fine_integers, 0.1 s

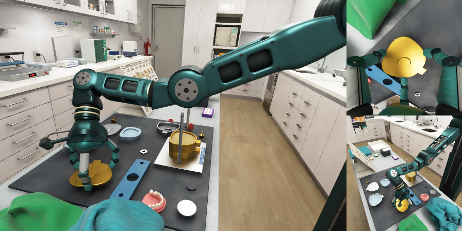R 608 140 930, 0 0 -100, 45 -89 0, 90, tips 0 -53 152, 48 28 152, -45 26 152. Base. Camera 275 485 1287, 27 -88 -38, -95 -32 5
60754,13971,92971,30527,7236,-20,9013,0,-5318,15220,4784,2762,15207,-4476,2584,15192,0,0,0

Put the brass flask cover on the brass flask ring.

60637,13915,96261,30539,7224,36,7526,0,-1794,14348,348,157,13614,-186,106,13516,-6,0,-5
